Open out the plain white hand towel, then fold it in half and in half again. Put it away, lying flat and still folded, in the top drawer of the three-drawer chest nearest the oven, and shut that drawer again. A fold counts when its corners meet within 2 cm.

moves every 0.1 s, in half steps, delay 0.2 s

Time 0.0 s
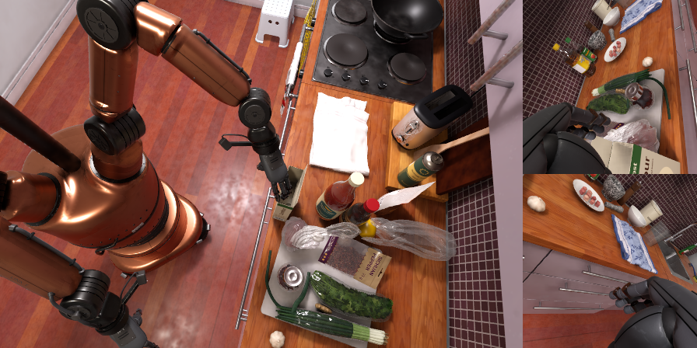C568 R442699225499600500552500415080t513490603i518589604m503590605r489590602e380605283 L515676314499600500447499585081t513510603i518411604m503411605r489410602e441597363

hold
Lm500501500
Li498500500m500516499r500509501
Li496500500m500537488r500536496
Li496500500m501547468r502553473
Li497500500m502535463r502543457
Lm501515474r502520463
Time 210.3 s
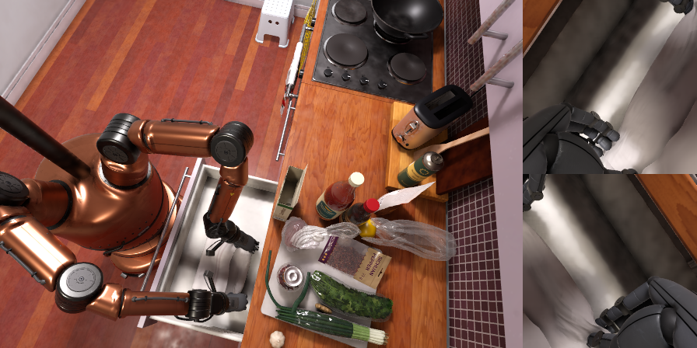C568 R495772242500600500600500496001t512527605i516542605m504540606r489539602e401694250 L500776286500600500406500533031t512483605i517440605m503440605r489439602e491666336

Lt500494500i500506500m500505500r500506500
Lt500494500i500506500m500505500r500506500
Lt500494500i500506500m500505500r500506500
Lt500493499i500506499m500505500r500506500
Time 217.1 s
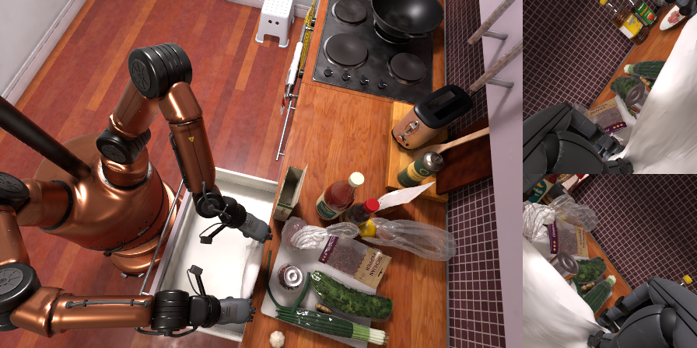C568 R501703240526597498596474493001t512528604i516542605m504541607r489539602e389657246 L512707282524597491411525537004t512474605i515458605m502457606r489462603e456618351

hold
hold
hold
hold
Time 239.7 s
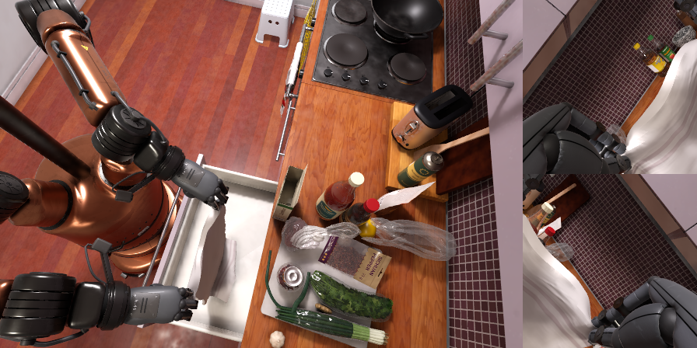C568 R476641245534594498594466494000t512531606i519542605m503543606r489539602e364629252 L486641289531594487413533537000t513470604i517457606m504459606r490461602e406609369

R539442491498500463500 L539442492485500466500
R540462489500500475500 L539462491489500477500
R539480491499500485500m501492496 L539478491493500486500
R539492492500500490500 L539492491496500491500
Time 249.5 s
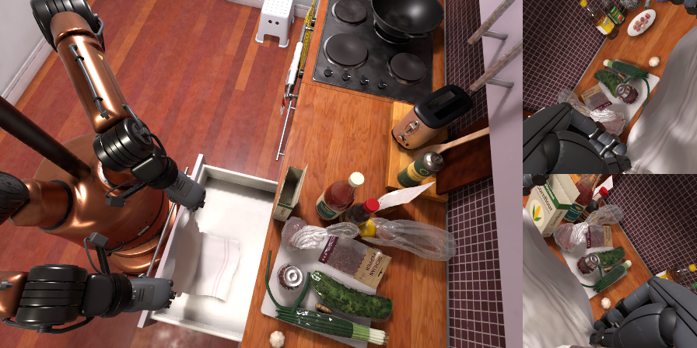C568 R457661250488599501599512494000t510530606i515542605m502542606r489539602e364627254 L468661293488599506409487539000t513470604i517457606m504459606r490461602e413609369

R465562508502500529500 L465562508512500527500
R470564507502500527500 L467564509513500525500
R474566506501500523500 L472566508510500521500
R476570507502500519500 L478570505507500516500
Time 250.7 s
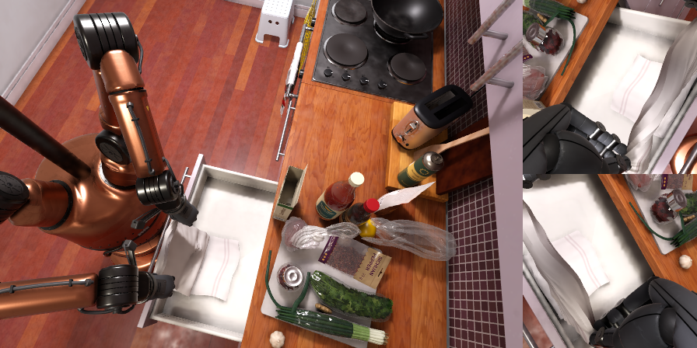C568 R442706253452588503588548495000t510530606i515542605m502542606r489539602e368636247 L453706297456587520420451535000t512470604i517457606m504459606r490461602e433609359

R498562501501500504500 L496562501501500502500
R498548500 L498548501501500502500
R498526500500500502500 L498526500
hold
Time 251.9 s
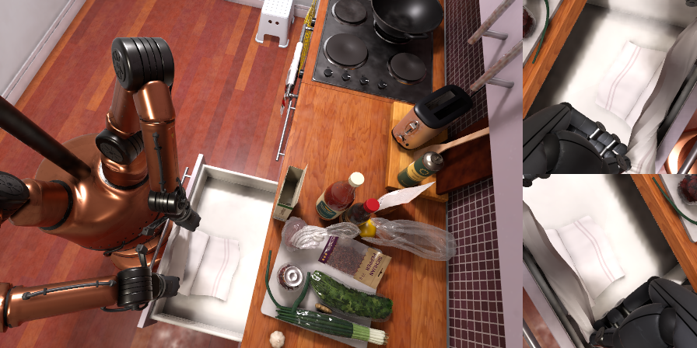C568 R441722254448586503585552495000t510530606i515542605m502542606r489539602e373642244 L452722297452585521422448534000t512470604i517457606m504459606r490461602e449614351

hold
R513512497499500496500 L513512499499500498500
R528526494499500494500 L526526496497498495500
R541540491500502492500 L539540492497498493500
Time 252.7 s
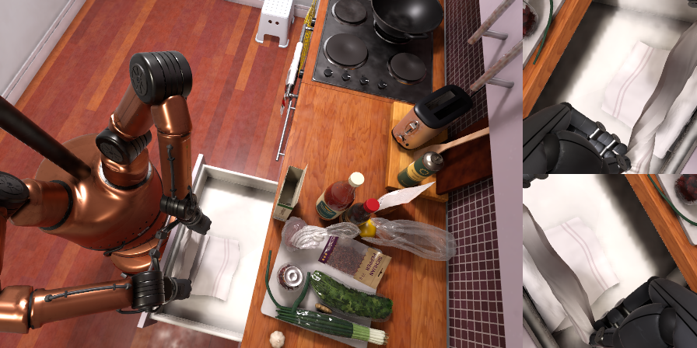C568 R448730252453588504588547494000t510530606i515542605m502542606r489539602e378647244 L459730296456588519419452534000t512470604i517457606m504459606r490461602e457619347

R548550487499500479500 L547548490492500482500
R548548488499500479500 L549550491492500482500
R548550488499500479500 L547550490490500481500
R546550488498500481500 L545548492492500482500
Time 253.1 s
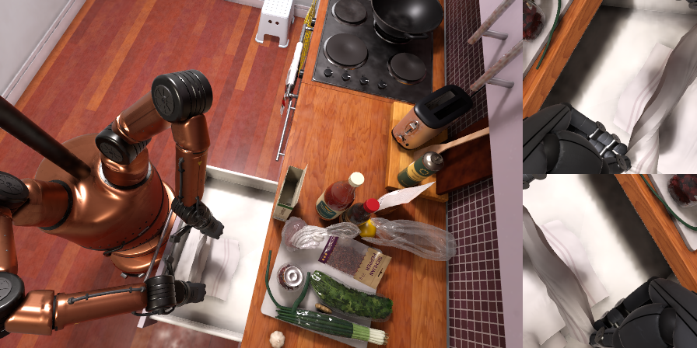C568 R460743249466594503594534493000t510530606i515542605m502542606r489539602e383656242 L471742293468594514413465536000t512470604i517457606m504459606r490461602e467626342

R542548489498500481500 L541548493493500484500
R541546491498500483500 L538548494493500486500
R539548491498500483500 L538548494493498486500
R539548491498500483500 L538550494493498484500
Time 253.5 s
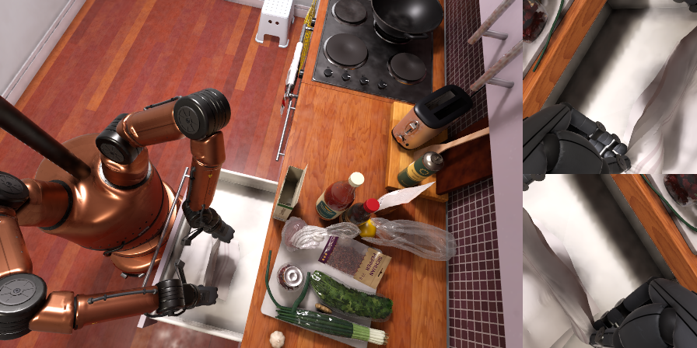C568 R470754247478598502597522493000t510530606i515542605m502542606r489539602e388664242 L480753291480598509410478537000t513469604i517457606m504459606r490461602e476636338

R535548490498500483500 L536548494493500484500
R528544492499500485500e514542503 L528544496493500486500
R520540494499500485500e510534502 L516542500494500488500
R511536496499500487500e507518506 L510536500496500489500
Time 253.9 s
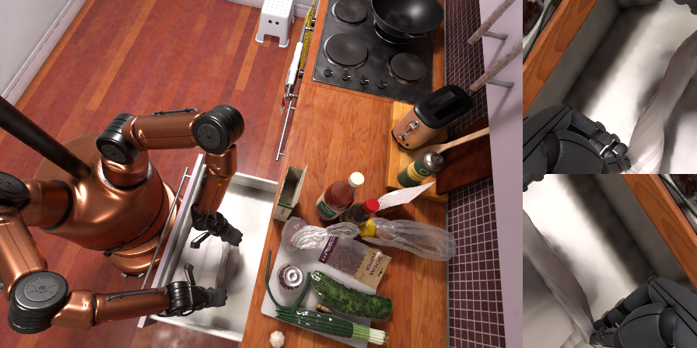C568 R477763246488599501599512493000t510530606i515542605m502542606r489539602e393673243 L487763290489599505408488538000t513469604i517457606m504459606r490461602e484648336

R505532497498500489500e514508511 L506532501496500491500
R504526499498502489500e514506511 L504528501496500493500
R502520499498500491500e512502511 L501522502497500493500
R500510500 L501512502
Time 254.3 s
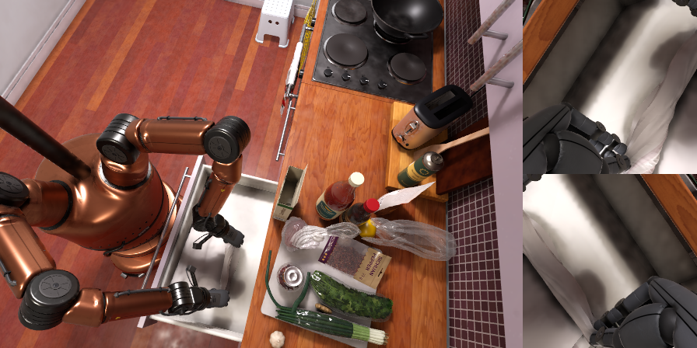C568 R480772245497600500600503493000t510531606i515542605m502542606r489539602e395678245 L490771289497600502408497538000t513469604i517457606m504459606r490461602e488659335

R502502500500500498500
hold
R500500498
R499498498 L500498502
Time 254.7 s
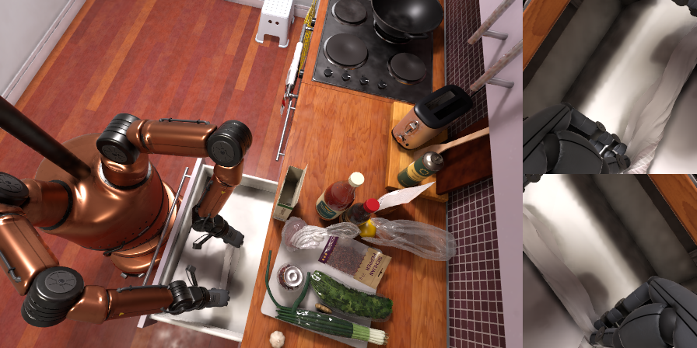C568 R480774245500600500600500492000t510530606i515542605m502542606r489539602e397678246 L490774290500600501408499538000t513469604i517457606m504459606r490461602e490663334

R494482501499500504500 L495482503501500504500
R489462502500500508500 L489464504502500509500
R481444504501500513500 L480444506504500511500
R474432506501498515500 L474432506505500513500
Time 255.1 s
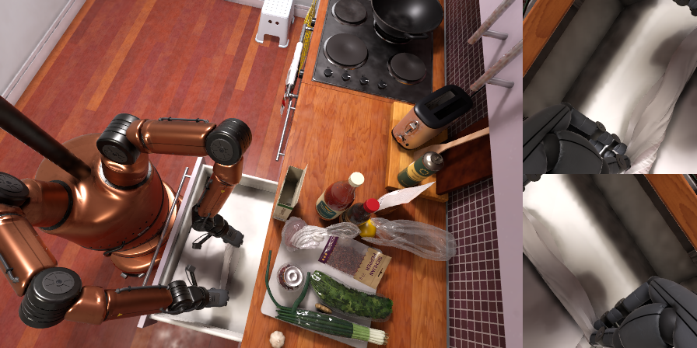C568 R479771245498600500600502492000t510530606i515542605m502542606r489539602e396677246 L489771290498600501408497538000t513469604i517457606m504459606r490461602e489661335

R470426505500498516500 L470430507507500516500
R468428507502500517500 L467432509509500516500
R463434510502500519500 L463434510508500518500
R457436510502500519500 L457436510506500518500
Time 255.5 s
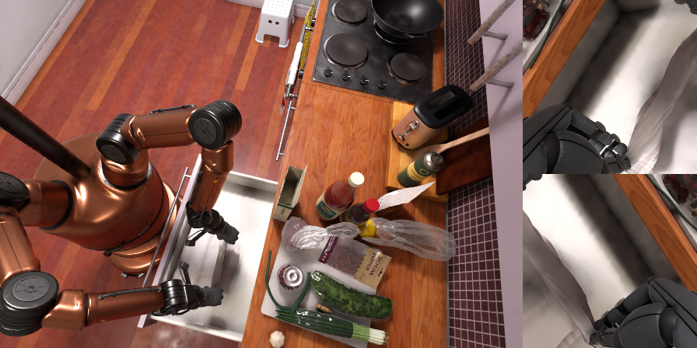C568 R473758246487599501599513493000t510530606i515542605m502542606r489539602e391668243 L483757291488599505408486538000t513469604i517457606m504459606r490461602e482645338

R455438510502500519500 L454440512506500518500
R453444510501498521500 L452446512508500520500
R455470510502498519500 L452472512508500518500
R457502510500500518500e489494495 L455502510508500518500
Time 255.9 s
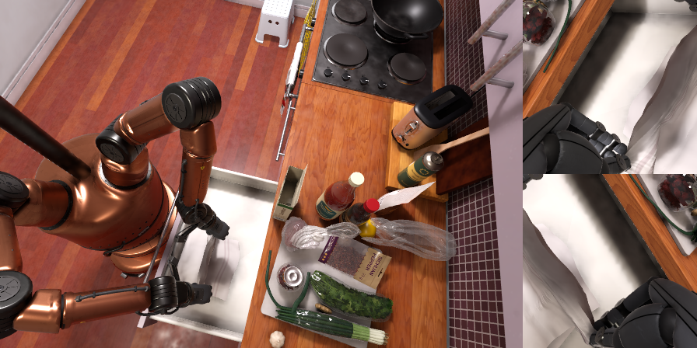C568 R464746249475597502596525492000t510530606i515542605m502542606r489539602e385657243 L475746293477597510411475537000t513469604i517457606m504459606r490461602e471630341

R472534506501500513500e501514494 L470534507
R489552502501500504500e510526494 L489554504
R513556497499500494500 L513556499497500495500
R533552491498500483500 L532552495493500486500
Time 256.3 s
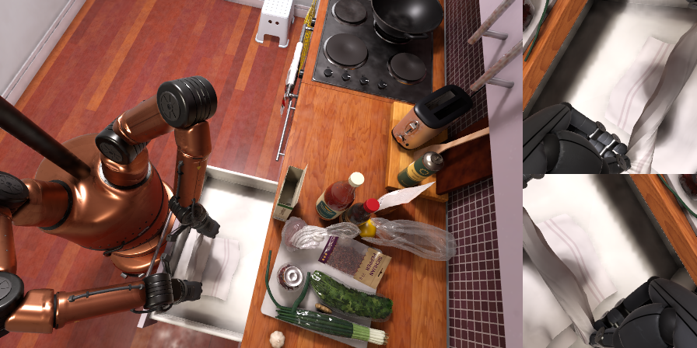C568 R455747251463593503593537493000t510530606i515542605m502542606r489539602e383655242 L465747295466593515414463535000t513469604i517457606m504459606r490461602e469628340

R543548490499500479500 L543548491492500482500
R546548488499500479500 L545548490492500480500
R546544488499500479500 L545544492492500480500
R544540488499500479500 L547540492492500482500
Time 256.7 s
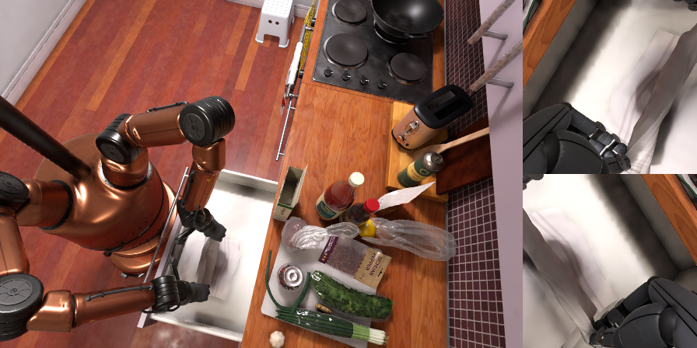C568 R462758249473596502596527493000t510530606i515542605m502542606r489539602e387663242 L473758294475596511411473537000t513469604i517457606m504459606r490461602e478640336

R546536488497500479500 L547536492491500484500
R546534488496500481500 L545534490491500484500
R544532488498500481500 L543534491491500484500
R538530488500500482500 L539532492493500484500
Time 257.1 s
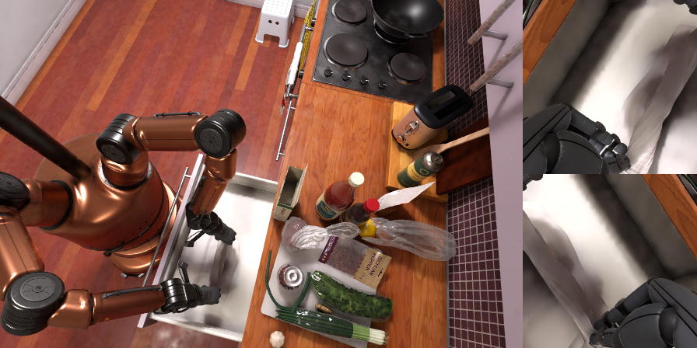C568 R472767247487599501599513493000t510530606i515542605m502542606r489539602e392670243 L483767291488599506408486538000t513469604i517457606m504459606r490461602e485651335

R527524492499500485500 L528526496495498487500
R518518494498500489500 L517518498496500489500
R511508496 L508510500497500493500
R504502499499500496500 L504504501
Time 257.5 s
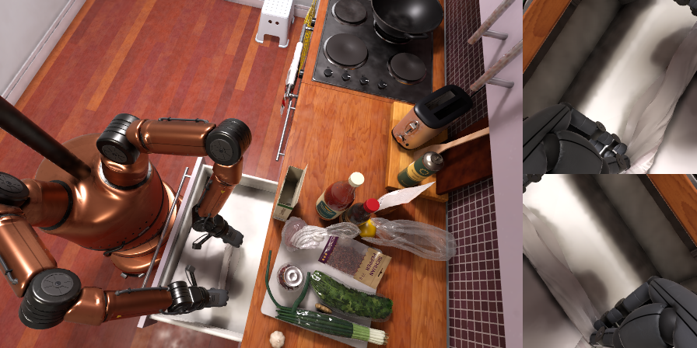C568 R479773245498600500600502493000t510530606i515542605m502542606r489539602e396677245 L490773290498600501407498538000t513469604i517457606m504459606r490461602e489660335

Re500500500
hold
hold
R494480501499500504500 L493480503501500504500
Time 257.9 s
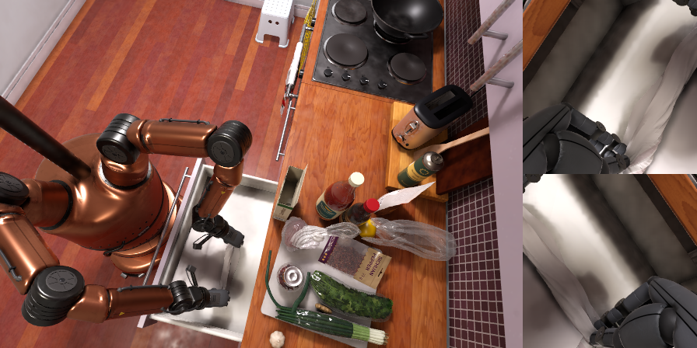C568 R480774245500600500600500492000t510530606i515542605m502542606r489539602e397677246 L490774289500600501407500538000t513469604i517457606m504459606r490461602e490663334

R485458503500500508500 L484460507502500509500
R474438504501500513500 L473440508505500513500
R468426507502498517500 L467426509507500516500
R463422510502498519500 L463424508508500518500
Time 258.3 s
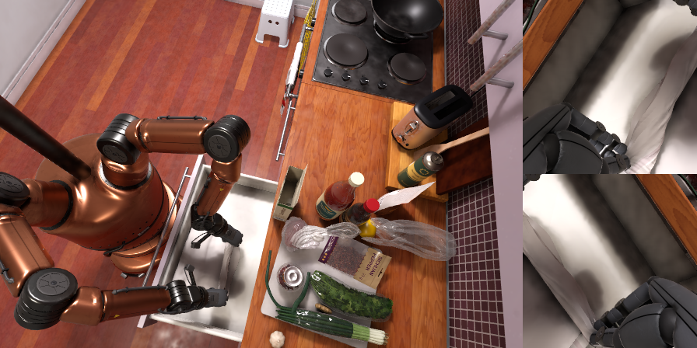C568 R478768245496600500600504492000t510530606i515542605m502542606r489539602e395675245 L488768290496600502408495538000t513469604i517457606m504459606r490461602e488658335

R457424510501500521500 L458426511508500520500
R450430511501500523500 L450432513510500521500
R446436512500498525500 L445438514509500523500
R442440513502498525500 L442442513511500525500
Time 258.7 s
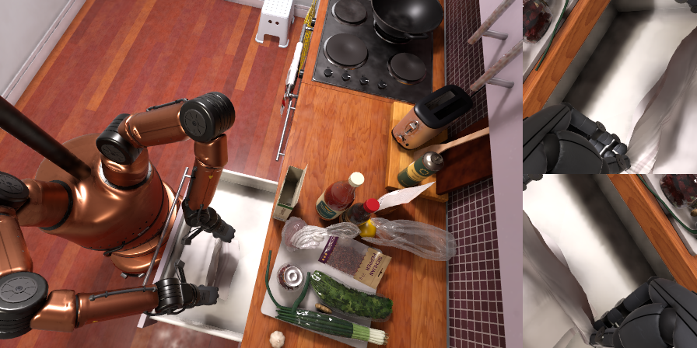C568 R470754247484599501598516492000t510530606i515542605m502542606r489539602e388663243 L481754292484598507409483537000t513469604i517457606m504459606r490461602e478639339

R440442513502500527500 L440442513511500525500
R439448515502500527500 L440448513509500525500
R441460515502500527500 L440462513509502525500
R450498511501500523500e493496496 L450500511509502523500
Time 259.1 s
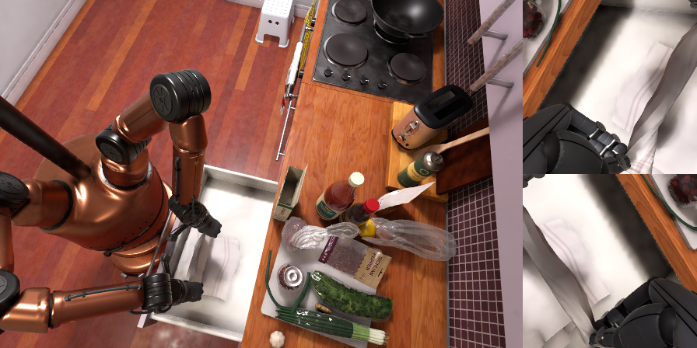C568 R455740251463593502593537493000t510530606i515542605m502542606r489539602e382653243 L466740295466593515414463535000t513469604i517457606m504459606r490461602e466626342

R463536508502500517500 L463538508508500518500
R481556502502500511500 L481556504
R494560501 L493558503
R500558502 L498558501
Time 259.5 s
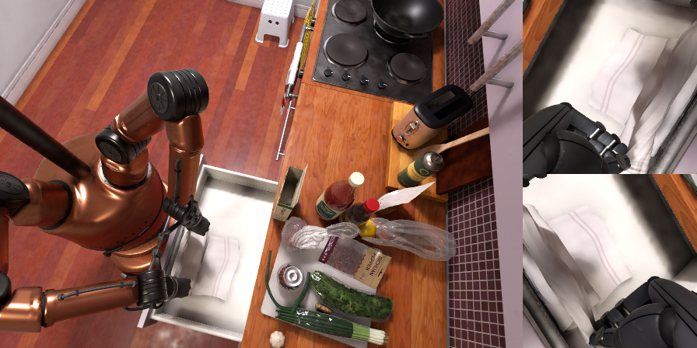C568 R445742253450586504586550493000t510530606i515542605m502542606r489539602e380651243 L456742297453586520420449532000t513469604i517457606m504459606r490461602e465625342

R501556502 L500558498t502488495
R502548500 L500548498
R502538500 L500536500
R501520502 L500520500i499509496m500502498r500496500
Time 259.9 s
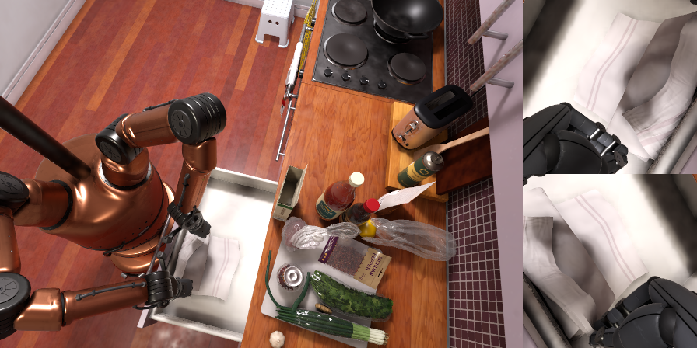C568 R445755253449586504586551493000t510530606i515542605m502542606r489539602e384657242 L456754297453586520421448532000t512465603i517459605m504461605r490461602e474635334

hold
hold
Lt502495499i501505499m500501500
L502500499500500502500t501501500i501502499m500499500
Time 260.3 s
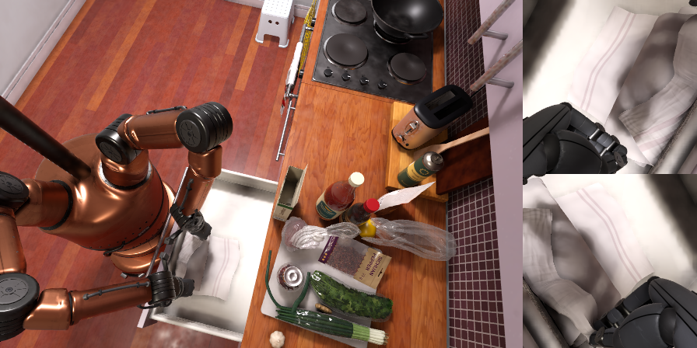C568 R445758253449586504586551493000t510530606i515542605m502542606r489539602e386660242 L456758297453586520421449532000t512465603i516459605m503461604r490458602e477639332

L509502490503504507500t501505501i501497501m500494501r499495501
L517502479506506510500t500512501i501487502m500485502r499489501
L527504465507510514500t500516501i501481501m500484501r500486500
L528508459508512518500i500483500m500487500r500485499
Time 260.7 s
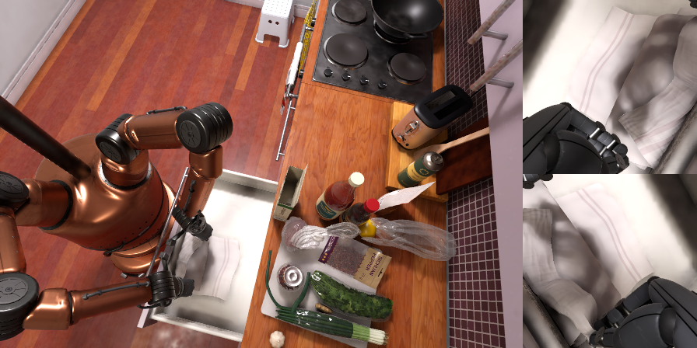C568 R445758253449586504586551493000t510530606i515542605m502542606r489539602e386660242 L457758296450584522423446533000t512468604i517457606m503457605r489455602e477639332

R500500500 L520516468505508515500t500508500i500490499m500491499r501491499
L510522482502504509500t500503500i500497499r500494500
L504528491m500497500r500498500
L501528496
